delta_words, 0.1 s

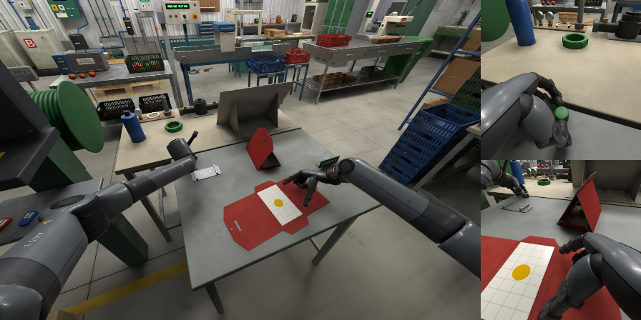R 218 551 429, -51 81 -29, -41 7 91, 71, tips 17 -13 122, 29 105 124, 6 44 74, -13 41 66. L -244 566 664, 34 84 43, 85 -8 -52, 10, tips 17 -28 108, 26 -64 109, 6 -44 75, -13 -40 67. Base. Camera 1394, 0 67 75, 100 0 0

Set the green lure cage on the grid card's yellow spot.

R right 0 tipaway 0 open 1t500500499i500500500m500500500r500500500 L right 0 close 4t500499500i500501500m500500500r500500501 B500500500
